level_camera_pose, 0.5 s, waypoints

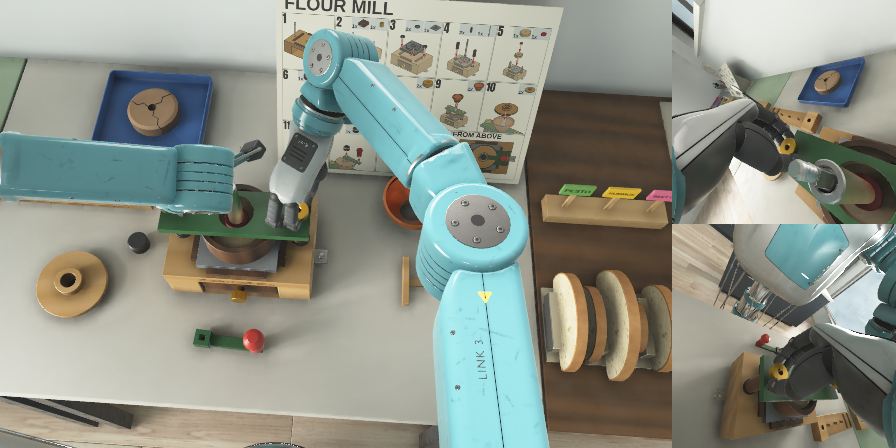R -41 745 363, -5 100 -3, -55 -6 -83, 22, tips 15 27 124, 24 64 125, 6 64 125. L -220 746 374, -4 100 0, 83 4 -55, 22, tips 16 -28 124, 25 -65 125, 7 -66 125. Base. Camera 918, 1 91 42, 100 -2 0
R490686341495600497445494417022t500500500i500500500m500500500 L445686343496600500583504445022t500500500i500500500m500500500 B500500500

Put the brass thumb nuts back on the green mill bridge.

R490687341501600500404501472007t503519495i498489497m500493498 L445687344500600500528500404006t502481494i498511497m500508497
